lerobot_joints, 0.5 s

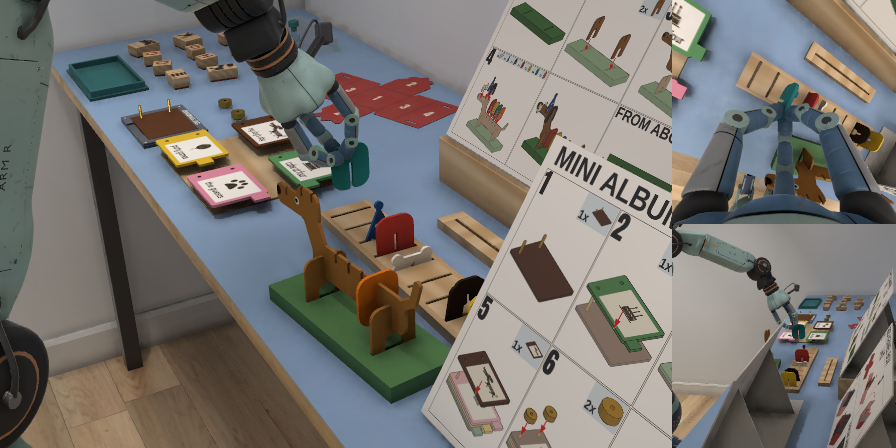R joints -30 2 106 -34 41 145, 487 184 937, 48 -4 -88, -9 -100 -1, 0, tips 0 -9 146, 5 5 145, -6 5 144. Torso joints 93. Base. Camera -113 -779 1429, 46 75 -46, 84 -55 -5
{"j1.pos": -29.9, "j2.pos": 1.7, "j3.pos": 106.1, "j4.pos": -33.7, "j5.pos": 40.9, "j6.pos": 145.2, "grip.pos": 0, "thumb_x.pos": 0.0, "thumb_y.pos": -9.0, "thumb_z.pos": 145.9, "index_x.pos": 4.6, "index_y.pos": 5.0, "index_z.pos": 145.2, "middle_x.pos": -6.0, "middle_y.pos": 5.1, "middle_z.pos": 144.2, "t1.pos": 92.7, "forward.pos": 0.0, "left.pos": 0.0, "turn_left.pos": 0.0}

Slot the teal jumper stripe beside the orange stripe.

{"j1.pos": -19.2, "j2.pos": -14.8, "j3.pos": 115.2, "j4.pos": -20.5, "j5.pos": 42.4, "j6.pos": 122.8, "grip.pos": 13, "thumb_x.pos": 0.0, "thumb_y.pos": 12.1, "thumb_z.pos": 132.1, "index_x.pos": -16.4, "index_y.pos": -13.1, "index_z.pos": 126.2, "middle_x.pos": 15.9, "middle_y.pos": -8.9, "middle_z.pos": 126.3, "t1.pos": 92.6, "forward.pos": 0.0, "left.pos": 0.0, "turn_left.pos": 0.0}
